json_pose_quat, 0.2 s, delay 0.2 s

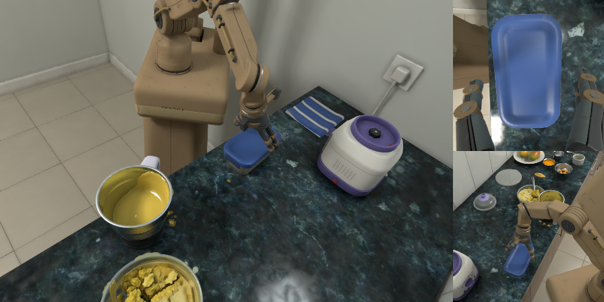R 320 255 94, -26 23 -94, 64 77 1, 106, tips 0 -64 122, 10 63 123, -10 63 123. Camera 848 130 614, -66 7 -75, -3 99 13
{"arm": {"position": [0.320, 0.255, 0.094], "rotation": [0.165, -0.337, -0.925, -0.063], "gripper": 0.106, "thumb": [0.000, -0.064, 0.122], "index": [0.010, 0.063, 0.123], "middle": [-0.010, 0.063, 0.123]}}

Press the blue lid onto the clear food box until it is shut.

{"arm": {"position": [0.327, 0.249, 0.152], "rotation": [0.166, -0.337, -0.925, -0.062], "thumb": [0.000, -0.064, 0.123], "index": [0.010, 0.062, 0.123]}}
